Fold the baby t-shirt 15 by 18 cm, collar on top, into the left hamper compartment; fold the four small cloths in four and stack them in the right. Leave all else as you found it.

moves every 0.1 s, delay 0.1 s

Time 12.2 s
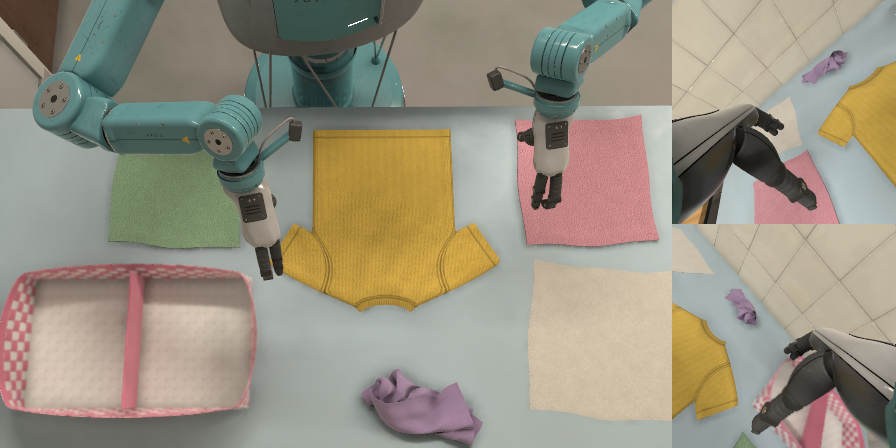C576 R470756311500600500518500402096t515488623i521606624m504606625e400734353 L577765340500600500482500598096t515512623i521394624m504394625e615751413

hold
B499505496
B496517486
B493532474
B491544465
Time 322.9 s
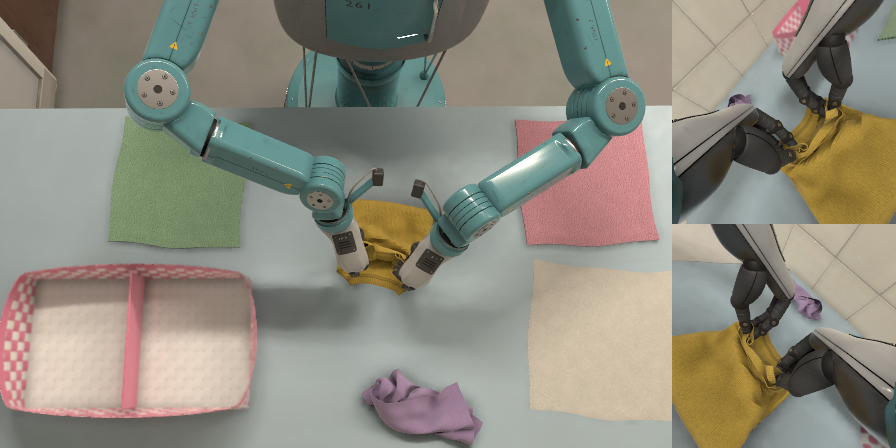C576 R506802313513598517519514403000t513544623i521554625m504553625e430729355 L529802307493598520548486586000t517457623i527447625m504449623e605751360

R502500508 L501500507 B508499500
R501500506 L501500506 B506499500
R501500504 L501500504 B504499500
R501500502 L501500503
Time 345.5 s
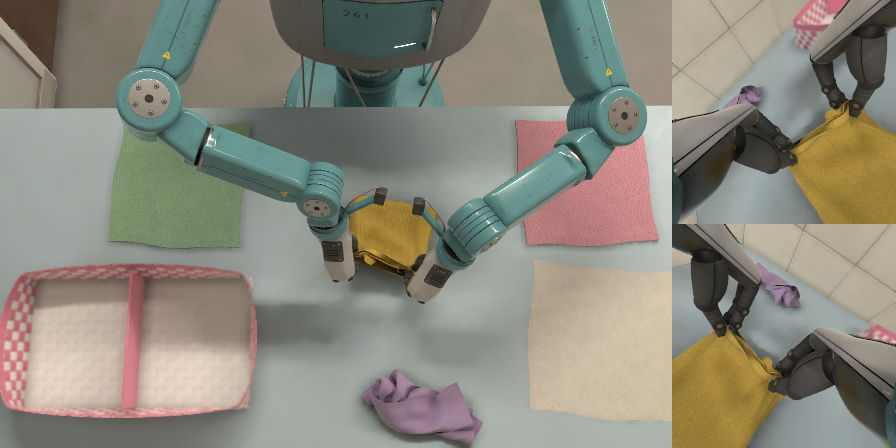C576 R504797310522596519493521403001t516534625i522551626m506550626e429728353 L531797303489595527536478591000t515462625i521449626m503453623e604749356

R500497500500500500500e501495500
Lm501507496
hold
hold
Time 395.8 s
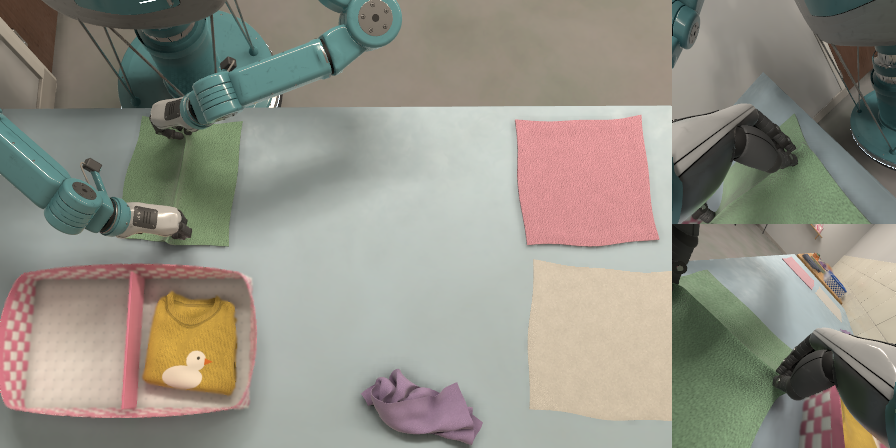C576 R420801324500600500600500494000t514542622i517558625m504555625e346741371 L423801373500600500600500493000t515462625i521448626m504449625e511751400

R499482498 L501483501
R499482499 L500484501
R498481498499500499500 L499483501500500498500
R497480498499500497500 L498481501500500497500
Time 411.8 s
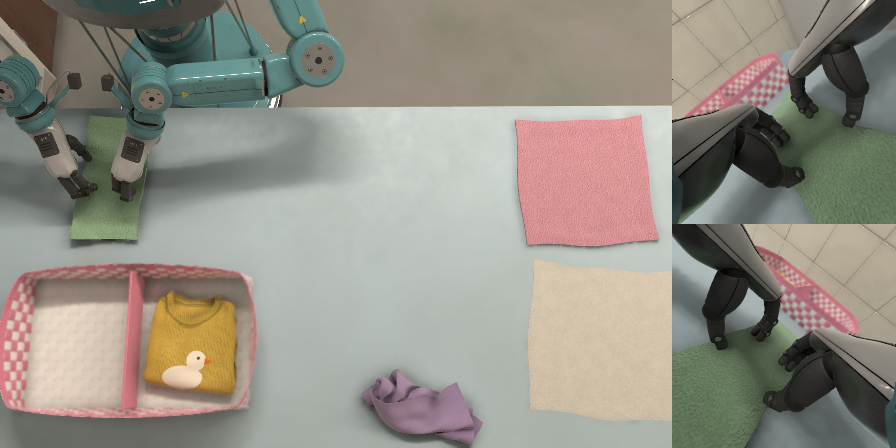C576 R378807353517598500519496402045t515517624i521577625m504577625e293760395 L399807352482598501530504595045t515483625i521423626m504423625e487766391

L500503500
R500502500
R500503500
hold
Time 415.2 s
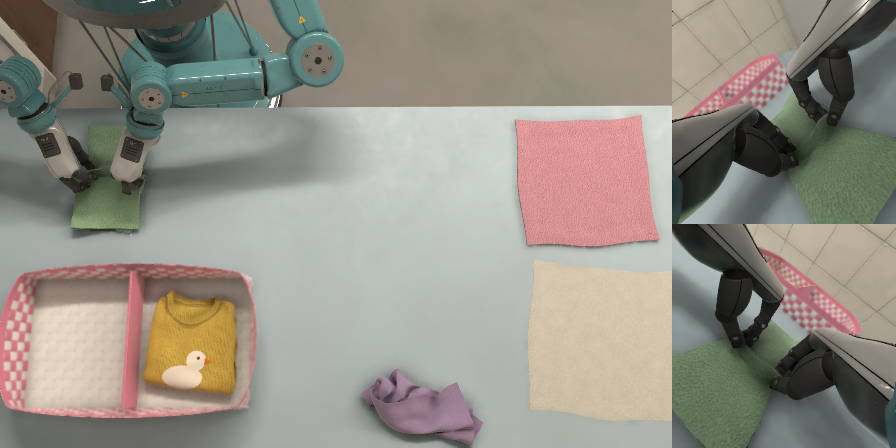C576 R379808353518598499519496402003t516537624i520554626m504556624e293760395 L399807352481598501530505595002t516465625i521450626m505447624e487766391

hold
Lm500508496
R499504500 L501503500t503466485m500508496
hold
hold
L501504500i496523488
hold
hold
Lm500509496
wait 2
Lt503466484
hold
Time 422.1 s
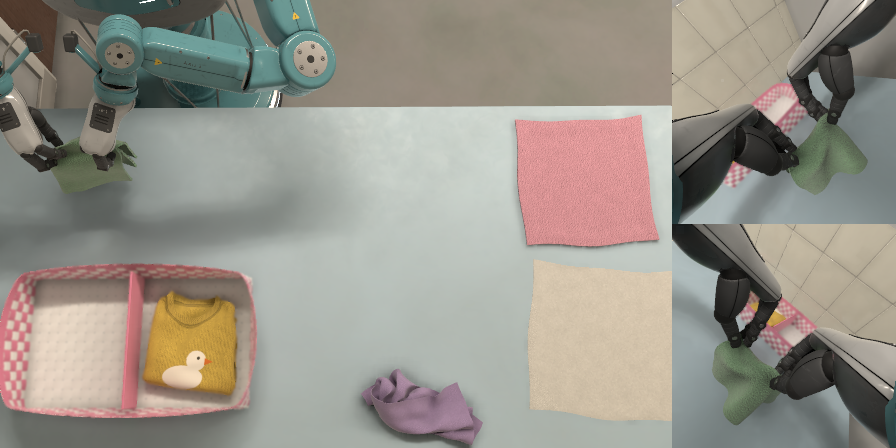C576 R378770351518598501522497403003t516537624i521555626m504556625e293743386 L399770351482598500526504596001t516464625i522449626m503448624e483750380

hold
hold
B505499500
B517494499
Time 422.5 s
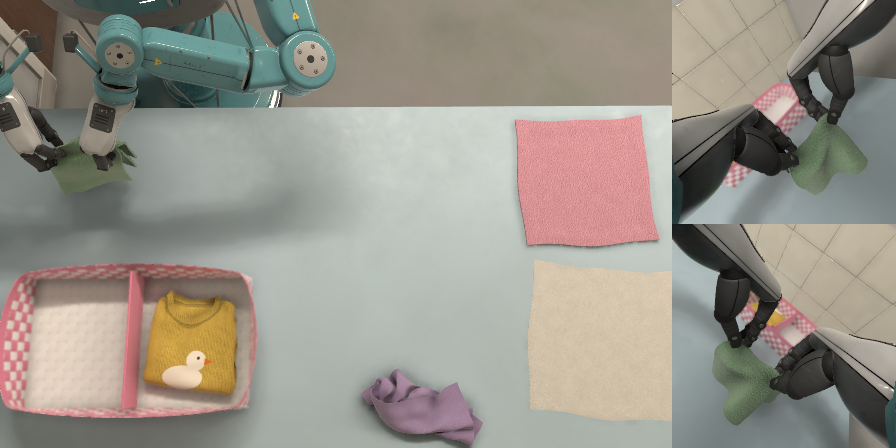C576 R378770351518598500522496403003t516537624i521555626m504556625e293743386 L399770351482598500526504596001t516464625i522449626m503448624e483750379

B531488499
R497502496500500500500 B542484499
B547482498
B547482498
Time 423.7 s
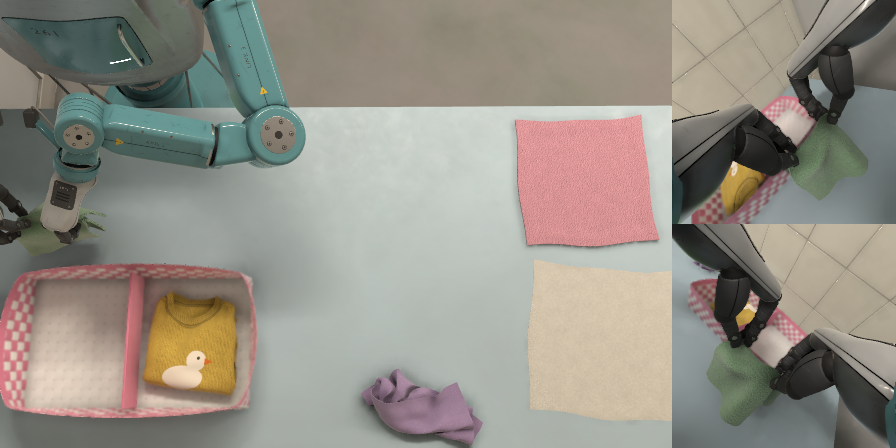C576 R366771321518598500522496402003t516537624i521555626m504556625e281743357 L387770320482598501527504596001t516464625i522449626m503448624e471750348

hold
R500500500 L500500500
hold
hold
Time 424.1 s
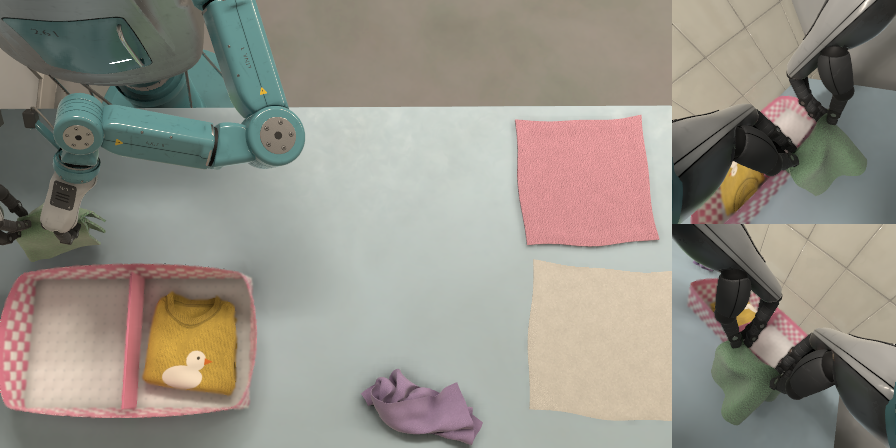C576 R366771321518598500522496402003t516537624i521555626m504556625e281743356 L387770320482598501527504596001t516464625i522449626m503448624e470750348

hold
hold
hold
hold
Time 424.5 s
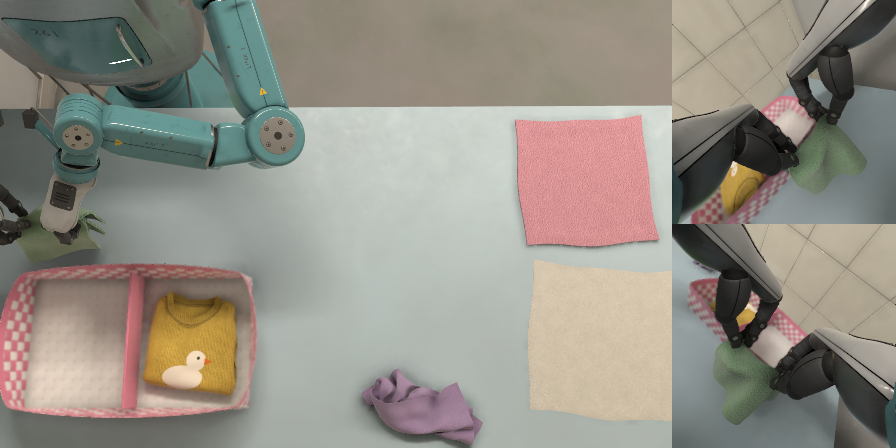C576 R366770321518598500522496402003t516537624i521555626m504556625e281743356 L387770320482598501527504596001t516464625i522449626m503448624e470750348

hold
hold
hold
hold
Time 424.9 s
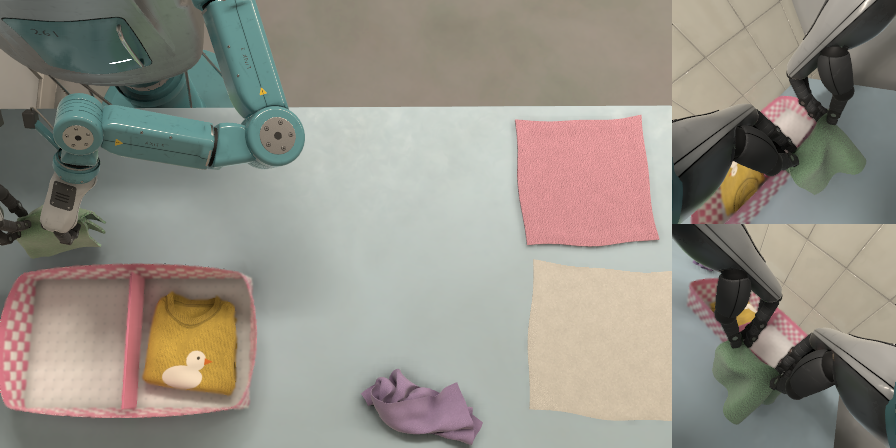C576 R366770321518598500522496402003t516537624i521555626m504556625e281743356 L387770320482598501527504596001t516464625i522449626m503448624e470750348

hold
hold
hold
hold
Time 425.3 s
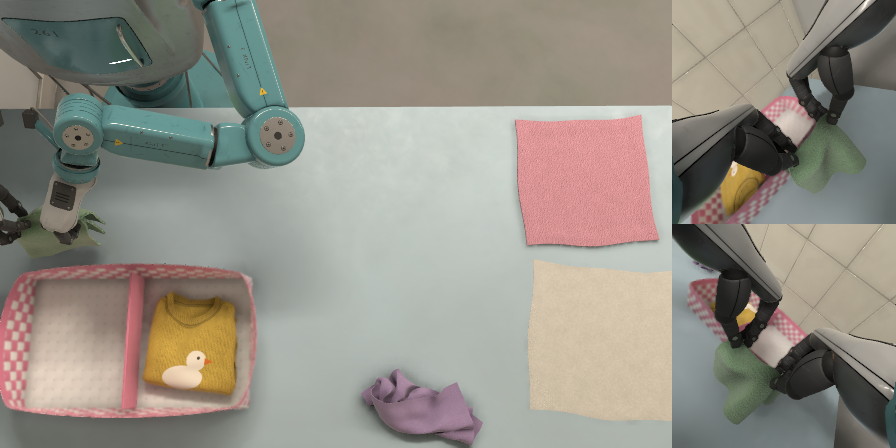C576 R366770321518598500522496402003t516537624i521555626m504556625e281743356 L387770320482598501527504596001t516464625i522449626m503448624e470750348

hold
hold
hold
hold
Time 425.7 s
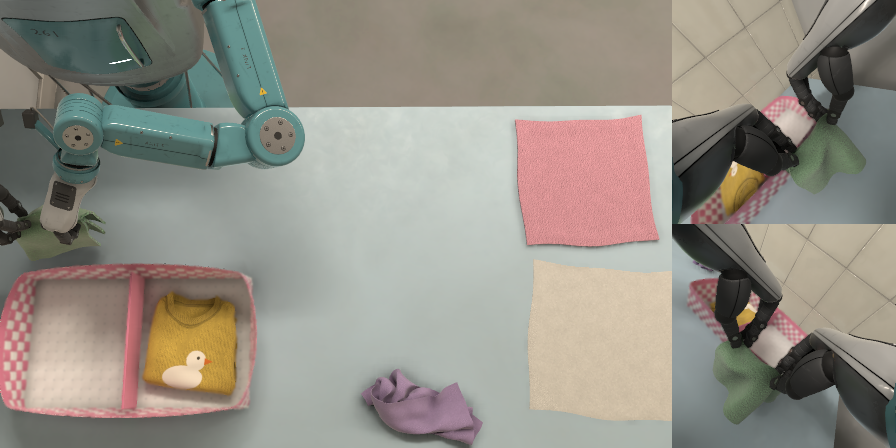C576 R366770321518598500522496402003t516537624i521555626m504556625e281743356 L386770320482598501527504596001t516464625i522449626m503448624e470750348

hold
hold
hold
hold
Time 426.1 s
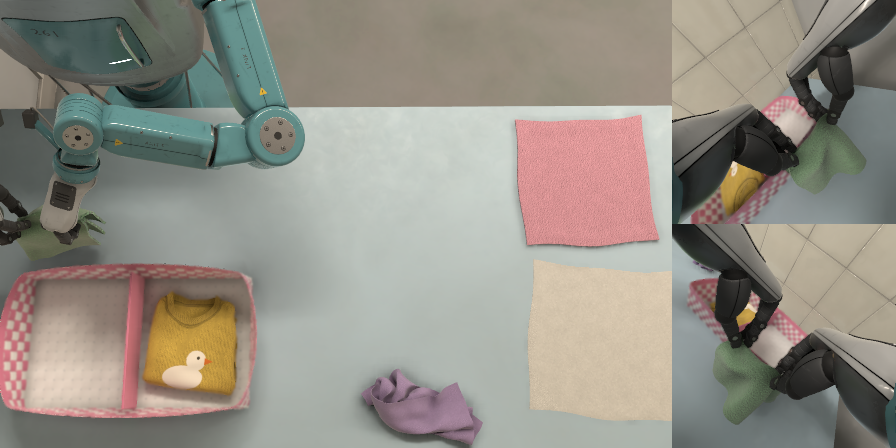C576 R366770321518598500522496402003t516537624i521555626m504556625e281743356 L386770320482598501527504596001t516464625i522449626m503448624e470750348

hold
hold
hold
hold
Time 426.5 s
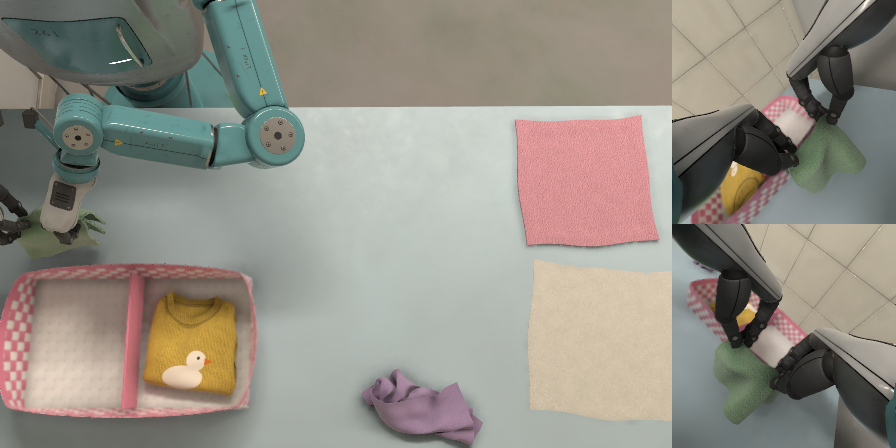C576 R366770321518598500522496402003t516537624i521555626m504556625e281743356 L386770320482598501527504596001t516464625i522449626m503448624e470750348

hold
hold
hold
hold
R501499496 L502499496
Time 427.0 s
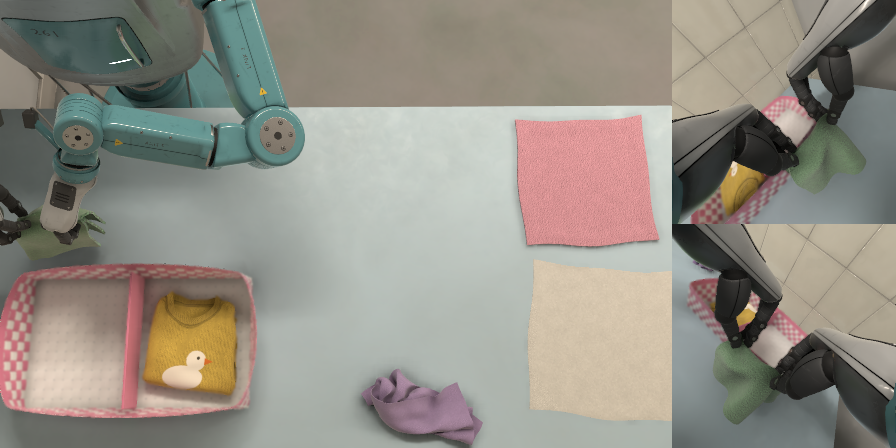C576 R366770321518598500522496402003t516537624i521555626m504556625e281743356 L386770320482598501527504596001t516464625i522449626m503448624e470750348

R502498491501499500500 L503498492501500500500
R504497485502499500500 L505498486502499500500
R505496480502499500500 L506497480502498500500
R506496475502498500500 L507496476502498500500
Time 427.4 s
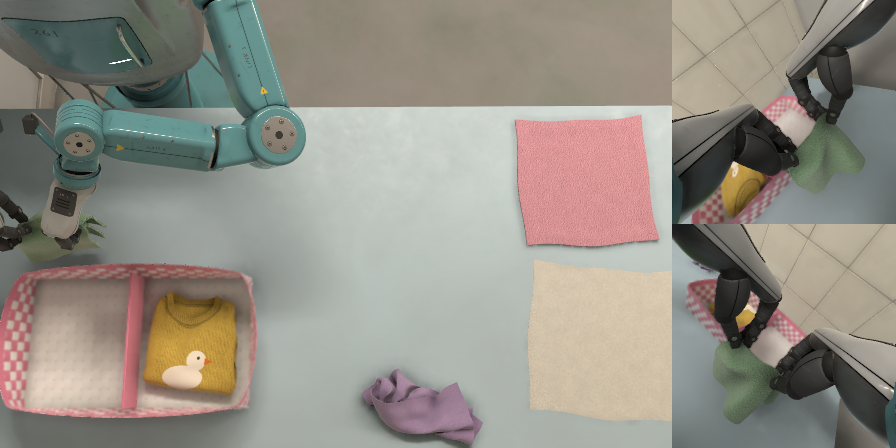C576 R367770316518598502522498403003t516537624i521555626m504556625e284742354 L388770316483598502526502597001t516464625i522449626m503448624e471748348

R506496473502498500500 L507496473503499500500
R506496472503499500500 L506497472503499501500
R505498472503500500500 L506498473503499500500
R504501473503500500500 L505500473503500500500
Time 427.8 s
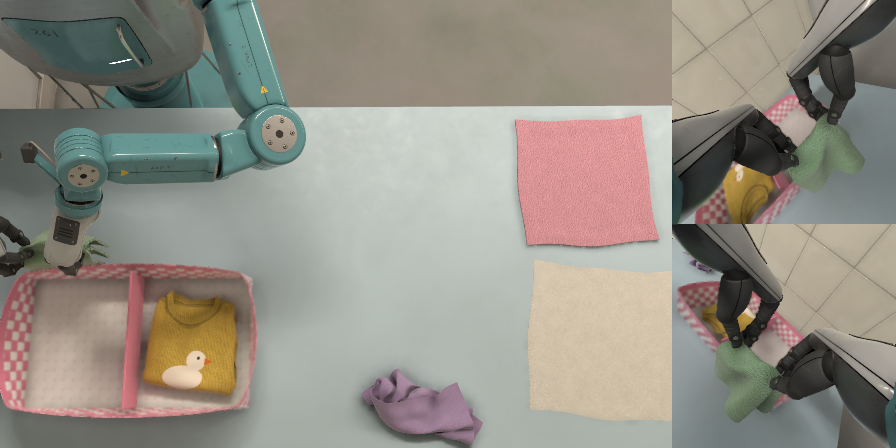C576 R370768305518598507525502403003t516537624i521554626m504556625e289741350 L390768305482598506524498597001t516464625i522449626m503448624e470746347

R502504473503500500500 L503503473503500500500
R502507472503500500500 L503508472503500500500
R502510472503500500500t503532485 L503511472503500500500
R501513474i499478490m501491496 L502513474503500500500
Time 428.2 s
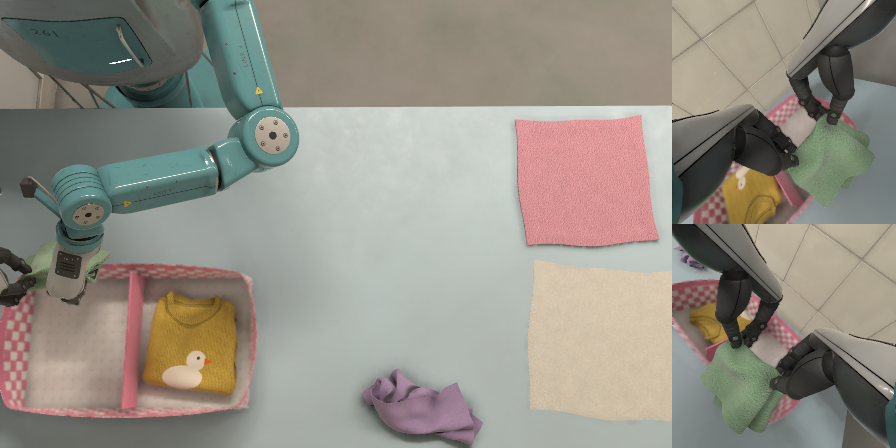C576 R371770294518598512525507403003t516537624i521554626m504556625e295741347 L391771294482598512524493597001t516464625i522450626m504448624e466745345

R500514476501500500500e512499495 L501514476
R500515478501500500500 L501514479
R500515481 L501515481500500500500
R500518483 L501517483
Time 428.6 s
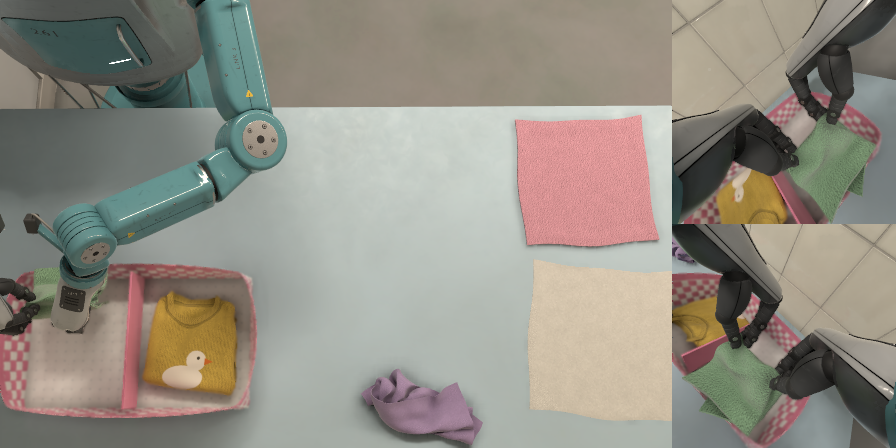C576 R371776284518597514525510404003t516537625i520554626m505556625e300741345 L392776284482597514524490597001t516464625i522450626m504448624e462746344

R500518484 L501518485
R500518486 L501518486
R500517487 L501518487
R499517488499500500500 L501517488499500500500
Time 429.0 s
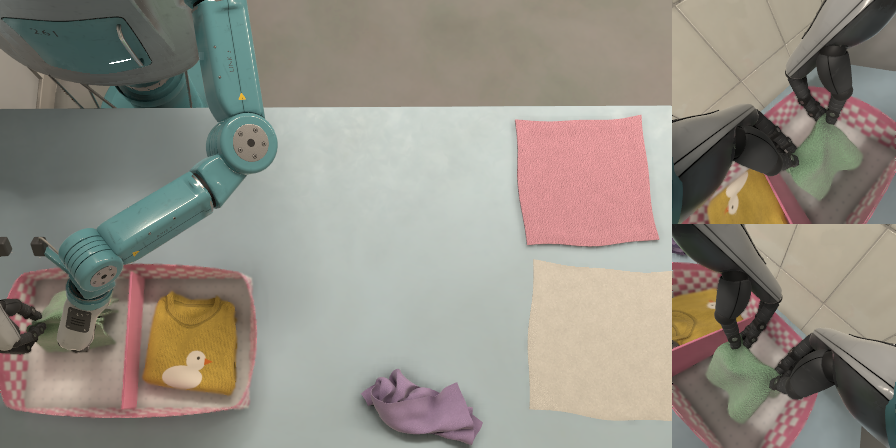C576 R371783278518597514525510404003t516537625i520554626m505556625e303743345 L392783279482597514524490597000t516464625i522450626m504448624e459747344

R499517489 L501517489498500500500
R500517490498500500500 L501517489497500500500e496503500
R500516490497500500500 L501517490497500500500e496503500
R500516491496500500500 L500515491497500500500e496504500
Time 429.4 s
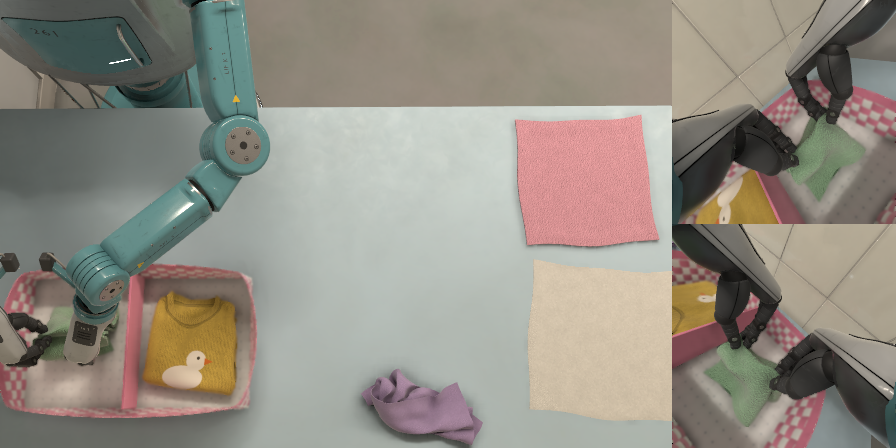C576 R371790274518598513525508404003t516537625i520554626m505556625e307746345 L392790274482598513524492597000t516464625i522450626m504448624e457749344

R499515491 L500515491497499500500
R499514492497500500500 L501514491497499500500
R500513492497500500500 L501513492497500500500
R500513492497500500500 L501512492497500499500
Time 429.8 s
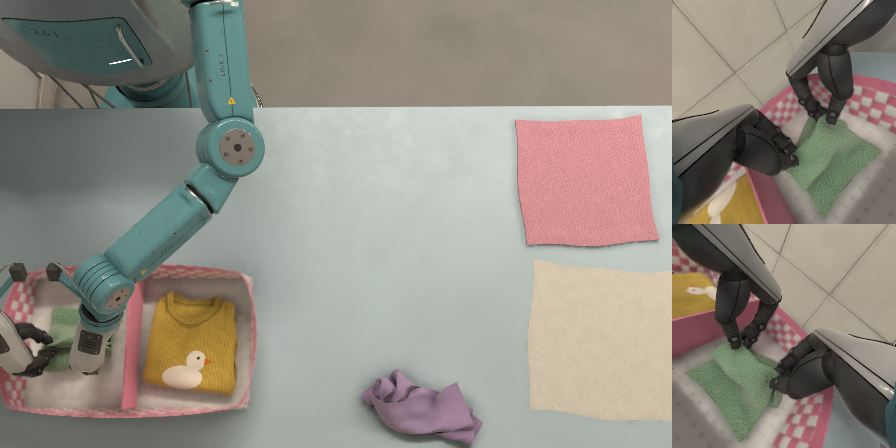C576 R371796270518598509525504403003t516537625i520554626m505556625e309749345 L392796270482598509523496597000t516464625i522450626m504448624e454751344

R500512492497500500500 L501512492497500499500
R499510493 L500511493497500500500
R500508494498501500500i499477489 L501510494
R500507494497501500500 L501508494498500500500
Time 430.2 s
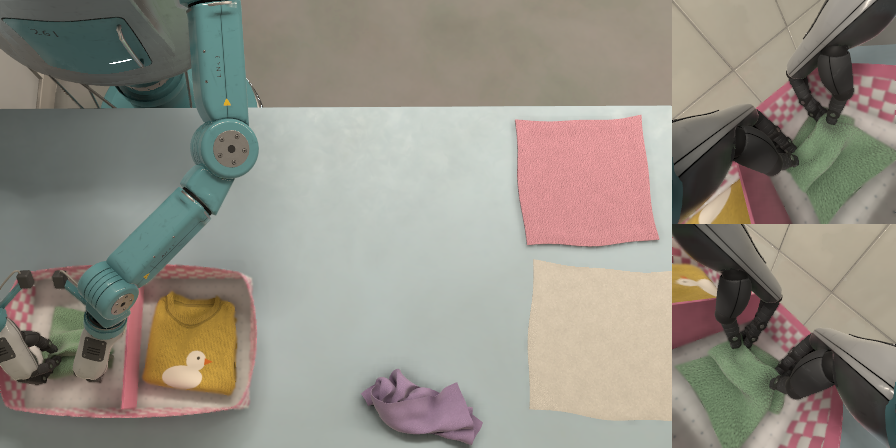C576 R371802266518598505525500403003t516537625i520554626m505556625e312751345 L392802266482598504523500597000t516464625i522450626m503448624e451752345

R499507494 L500507493497500500500
R499507494498500500500 L501507494
R500506494498500500500 L501507495498500499500
R500505495 L501506496
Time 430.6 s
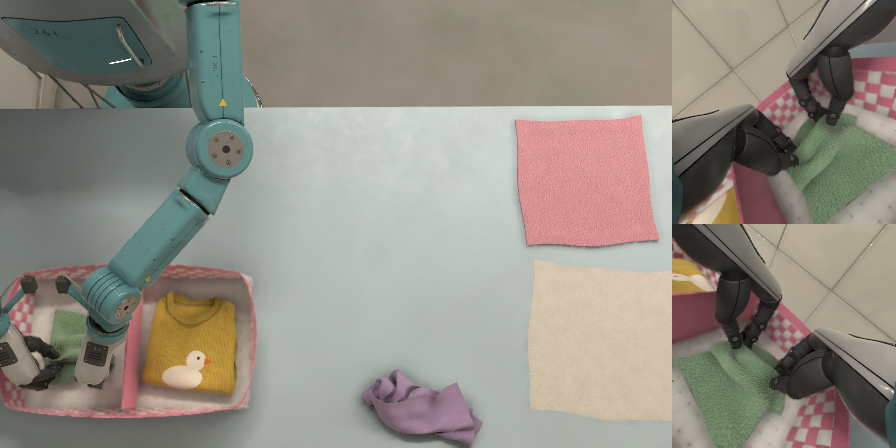C576 R371804264518598502525497403003t517537625i521554626m505556625e314752345 L392803264482598502524503597001t516464625i522450626m503448625e450753345

R500504497499500501500 L501506496499500500500
hold
R499503499
hold
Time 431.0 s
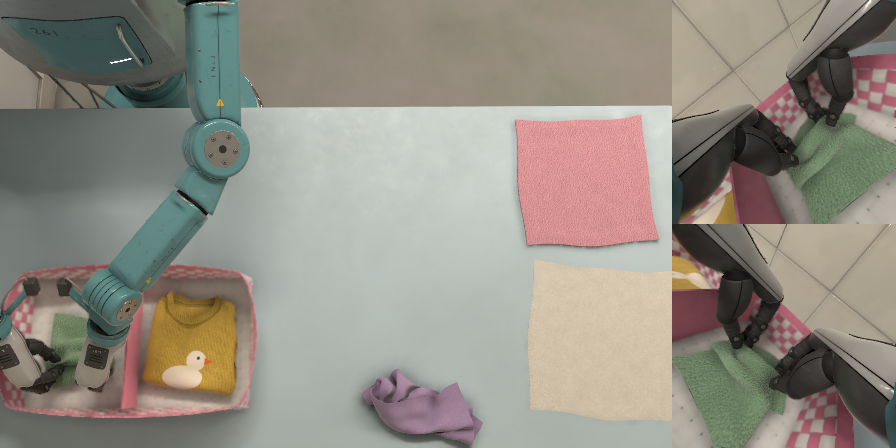C576 R372804263518598500525495403003t517537625i521554626m505556625e315752345 L392804262482598500524504597001t516464625i522450626m503448625e449753345

R499503499
L502504500
R499500500 L502502501
R499496501 L501498502500500499500
R499490503 L501492503
R499483505m500490495 L501485505
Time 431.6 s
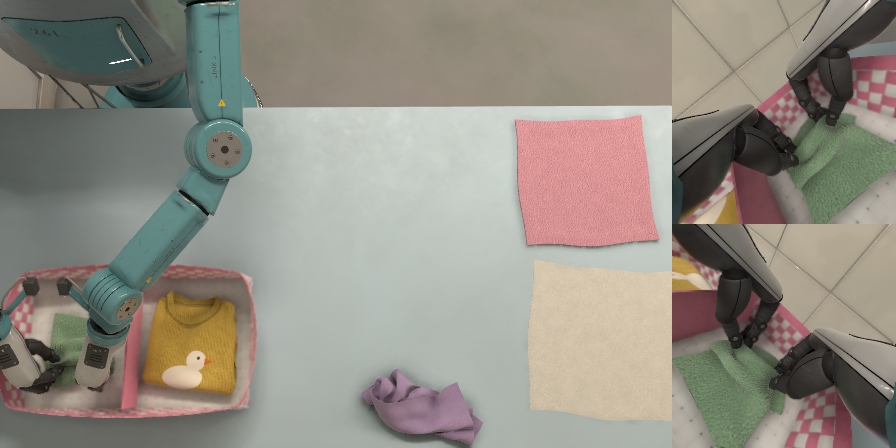C576 R371803263518598500525496403003t517537625i521554626m505556625e313751345 L392803263482598500524504597000t516464625i522449626m503448625e450753345

R499478506e488489498 L501479506
R499475506 L501476507
R499475507 L501476508
R499475508 L501476508
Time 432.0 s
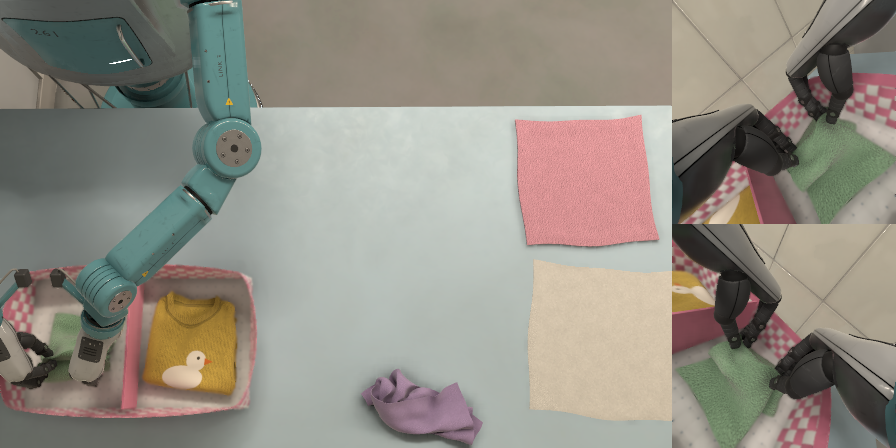C576 R371794265518598500525495403003t517537625i521554626m505556625e308747345 L392794266482598500524505597000t516464625i522449626m503448625e455751344

R499474509 L501475509
R499474510 L501474511
R499472512 L500472513e511488498
R499470514 L500471514
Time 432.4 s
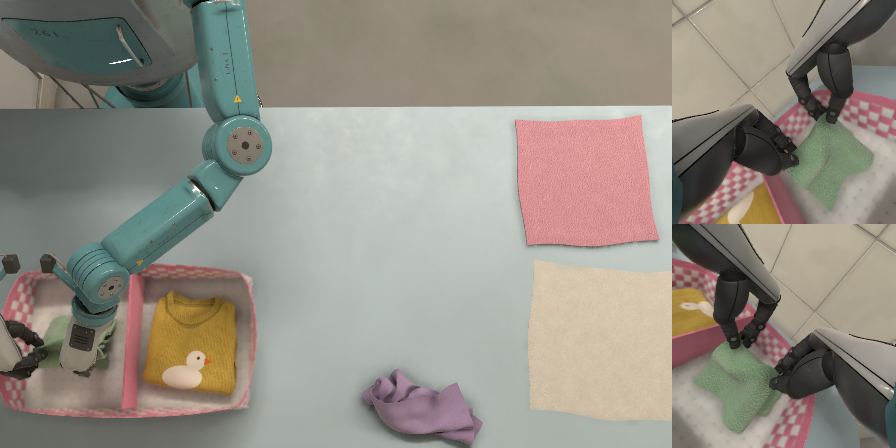C576 R371783269518598500525495403003t517537625i521554626m505556625e304744345 L392783270482598500524505597000t516464625i522449626m503448625e459747344

R499470517 L500471516
R499472518 L501472518
R499474519 L500474519
R499477520501500500500 L500477520501500499500
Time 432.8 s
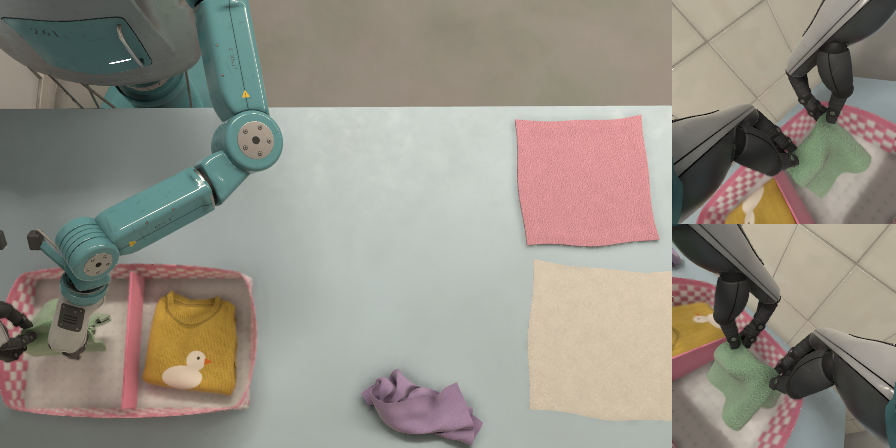C576 R371772276518598500524495403003t517537625i521554626m505556625e301741345 L392773276482598500524505597000t516464625i522449626m503448625e463744344

R499479522502500500500 L500480523
R499481525503500500500e489489502 L500482525502500500500
R499484528504499500500 L501484528504500500500
R499485530505499501500 L500485530505500500500
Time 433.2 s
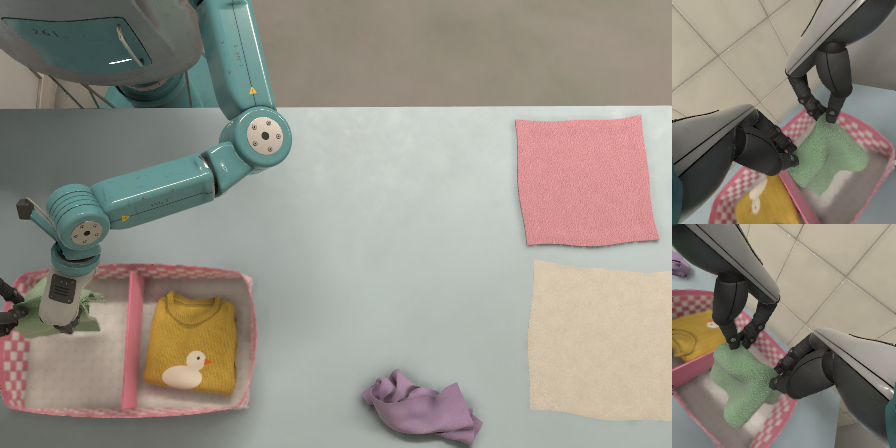C576 R371763287518598502524498403003t517537625i521554626m505556625e295736346 L392763287483598501523503597000t516464625i522449626m503448624e467741344

R499488530505500501500 L500489530506500500500e506493500
R499493530505500500500 L500493529506501500500
R499498530505500500500 L500498529505501499500
R499502530505500500500 L500503530505500499500
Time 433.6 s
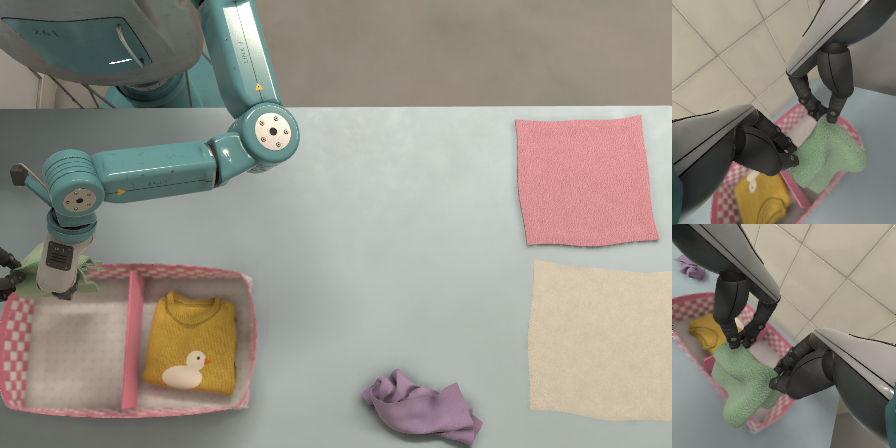C576 R371759300518598508525504403003t517537625i521554626m505556625e292735347 L392759300482598508524496597000t516464625i522449626m504448624e469740344

R499506529505500500500 L500507530505500500500t503466484
R499509528505500501500 L500510528505500500500
R499511522505500501500 L500511522505500500500
R499512515505500500500 L500512515505500500500
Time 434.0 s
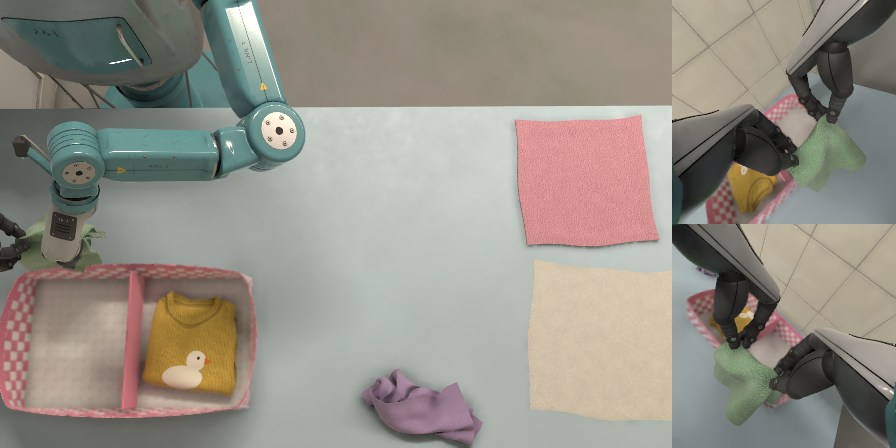C576 R371761312518597514525510404003t517537625i521554626m505555625e290737349 L392762312482597514523490597000t516464625i522450626m504448624e471743346

R499513508505500500500 L501513507504501500500
R499514502504500500500 L501515501504501499500
R499516498504500501500 L501517498504500499500
R499518496504500501500 L500518497504500500500
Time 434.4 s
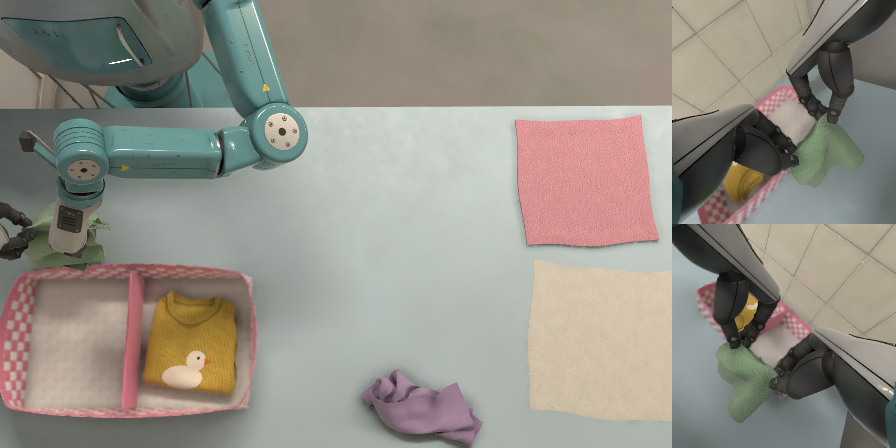C576 R371766315518596519525515404003t517537625i521554626m505555625e289740350 L392766315483597519524486596000t516464625i522450626m504448624e471746347

R499518495504500500500 L501518496504500500500
R499518495503500500500e500505501 L501518495504500500500
R499517495503500500500e500504501 L501518494
R499515493 L501517494502500500500
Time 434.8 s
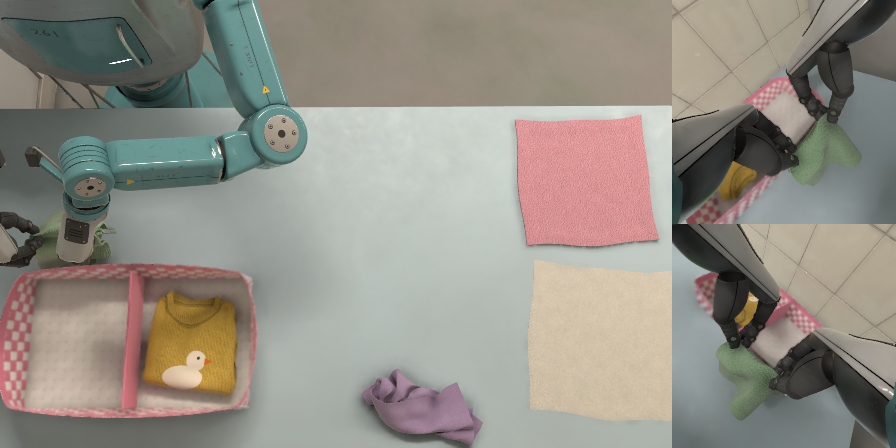C576 R371773313518595524525520405003t517537625i521554626m505555624e290742350 L392774314483596524523480595000t516464625i522450626m504449624e471749348

R500514491 L501514491
R499512488 L501512488
R499511484 L501511484
R499510481 L501510481
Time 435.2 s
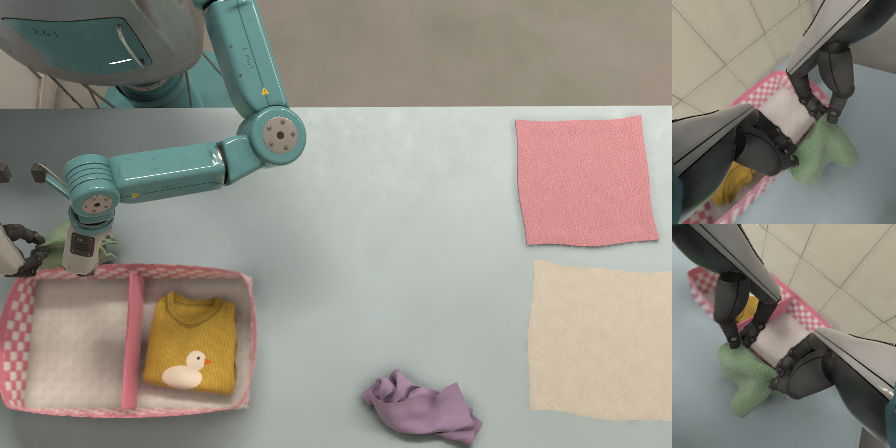C576 R371780309518595526525521405003t517537625i521554626m505555624e291745350 L392780309483595526523479595000t516464625i522450626m504449624e470751348

R499510480 L501510480
R499510480 L501510479
R499511480 L501512480
R499512479 L501513480
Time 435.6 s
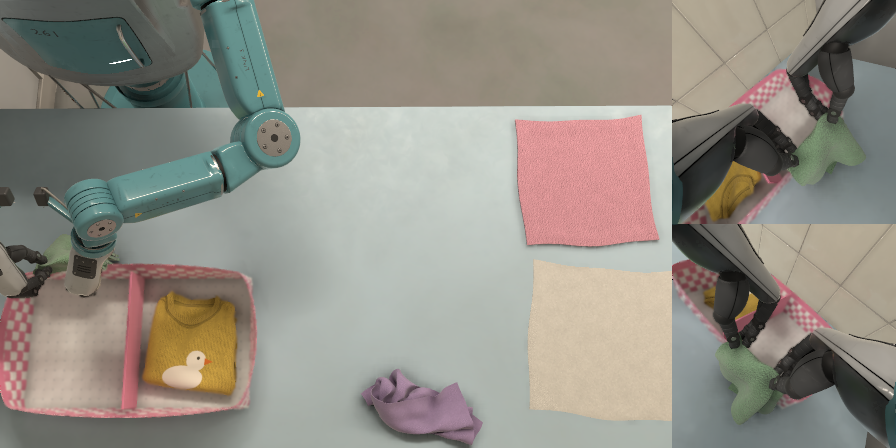C576 R371783302518595526525521405003t517537625i521554626m505555624e294746349 L392784302483595526523478595000t516464625i522450626m504449624e468752348

R499513480 L501514480
R500513481 L502514481e494498498
R499512485 L501512485
R499510490 L501509489
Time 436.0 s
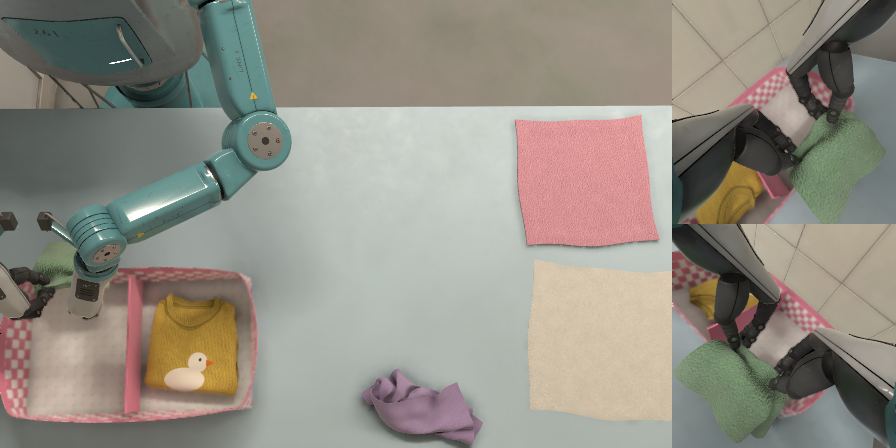C576 R371788293518595526525521405003t517537625i521554626m505555624e298747348 L392789294482595526523478595000t516464625i522450626m504448624e465752347

R499506495 L501505494
R499502498
hold
hold
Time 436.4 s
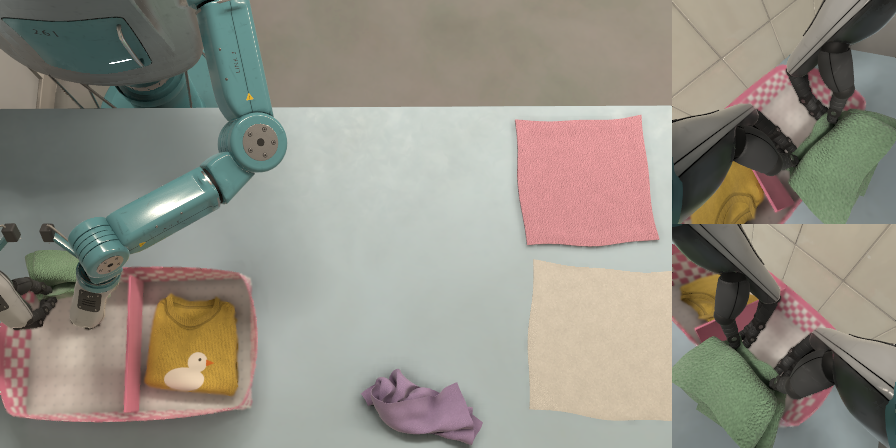C576 R371790291518595526525521405003t517537625i521554626m505555624e300748348 L392791291483595526523479595000t516464625i522450626m504449624e463751347

hold
hold
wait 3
R499501497 L501500497
R499500494 L501500494
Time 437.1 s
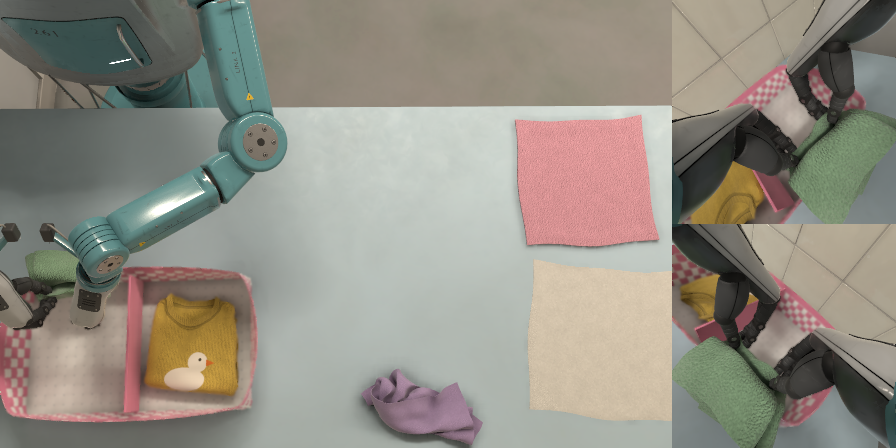C576 R371790291518595526525521405003t517537625i521554626m505555624e300748348 L392791291483595526523479595000t516464625i522450626m504449624e463751347

R499500491 L501500490
R500500488 L501499488
R500500487 L500499487499501501500
R499500487 L500500486
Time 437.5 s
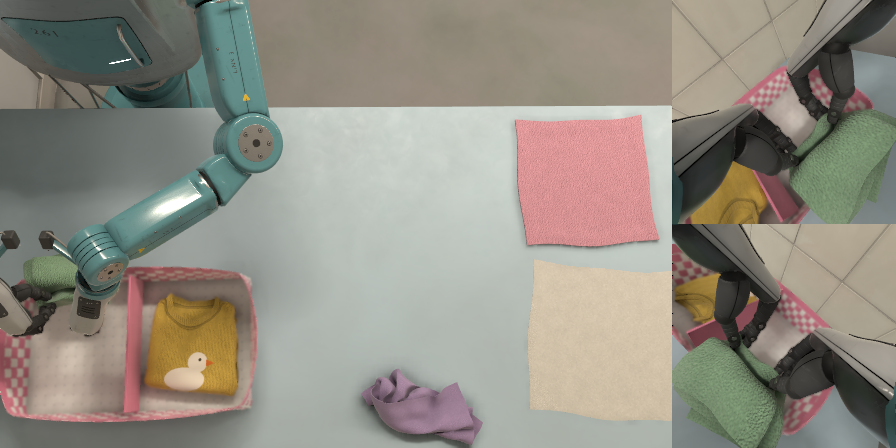C576 R371791287518595526525521405003t517537625i521554626m505555624e302747347 L392791288483595526523479595000t516464625i522450626m504449624e461750346

R499501487 L501502487
R500503488499500501500 L501504488
R500506489 L501507489
R499509489499500500500 L501509489499500500500
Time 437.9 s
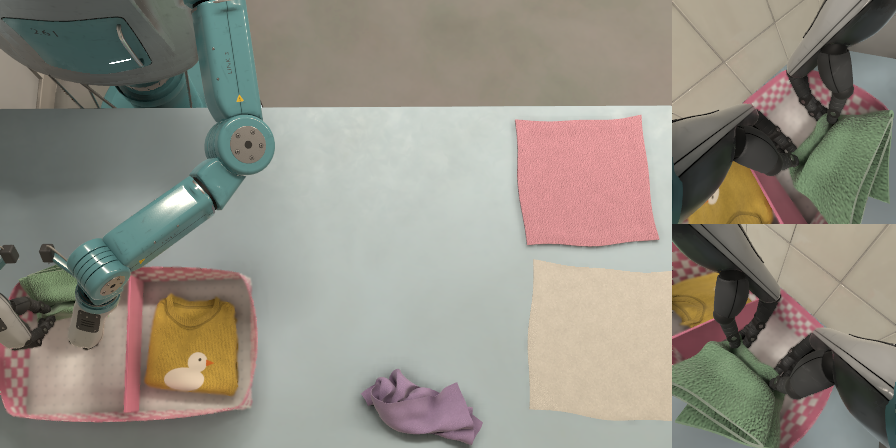C576 R371791282518595526524521405003t517537625i521554626m505555624e305746345 L392791282482595525524479595000t516464625i522450626m504449624e458749345

R499511489499500500500 L500510489
R500511489 L500510489499500499500
R500510489498500500500 L501510489498500500500
R500510489497500500500 L501510489497500500500
